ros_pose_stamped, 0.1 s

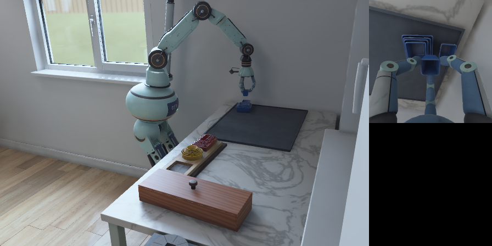R 463 211 130, 1 -1 -100, 34 94 0, 39, tips 0 -29 146, 25 14 146, -21 12 145. Base. Camera 994 -1750 700, -41 84 -36, 90 43 -4
pose: {position: {x: 0.4626, y: 0.2108, z: 0.1299}, orientation: {x: 0.171, y: 0.985, z: -0.003, w: 0.005}}
gripper: {position: 0.0386}
thumb: {thumb_x: 0.0000, thumb_y: -0.0290, thumb_z: 0.1458}
index: {index_x: 0.0245, index_y: 0.0142, index_z: 0.1462}
middle: {middle_x: -0.0213, middle_y: 0.0123, middle_z: 0.1450}
base: {forward: 0.0000, left: 0.0000, turn_left: 0.000}

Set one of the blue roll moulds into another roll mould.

pose: {position: {x: 0.4585, y: 0.2532, z: 0.1225}, orientation: {x: 0.211, y: 0.977, z: 0.001, w: 0.004}}
gripper: {position: 0.0236}
thumb: {thumb_x: 0.0000, thumb_y: -0.0196, thumb_z: 0.1428}
index: {index_x: 0.0131, index_y: 0.0037, index_z: 0.1410}
middle: {middle_x: -0.0143, middle_y: 0.0083, middle_z: 0.1430}
base: {forward: 0.0000, left: 0.0001, turn_left: 0.000}
